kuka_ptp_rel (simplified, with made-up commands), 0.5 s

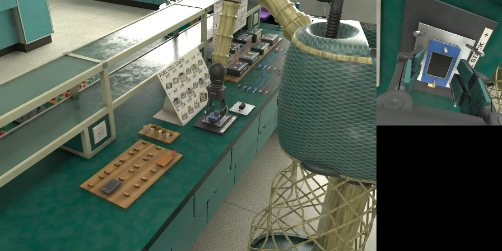R joints 132 35 0 132 80 24 1, 492 -351 893, 0 0 -100, -96 29 0, 60. Torso joints 760. Base. Camera 233 1411 1934, 19 -82 -53, -97 -22 0

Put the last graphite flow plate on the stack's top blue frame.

PTP_REL {A1 5.65, A2 -3.42, A3 2.50, A4 1.24, A5 14.21, A6 1.57, A7 -8.56}
